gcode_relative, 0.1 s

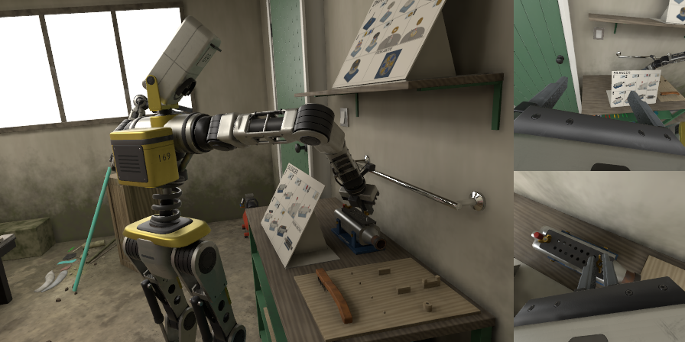R 373 -548 149, 59 -13 -80, -21 -98 0, 13. L 403 257 519, 51 -80 -30, -86 -49 -14, 110. Base. Camera -710 -820 552, 82 53 -21, 53 -84 -9

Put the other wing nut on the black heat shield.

T1 G91 G1 X-0.9 Y-0.5 Z-2.0 A0.0 B0.0 C0.0 S0.0
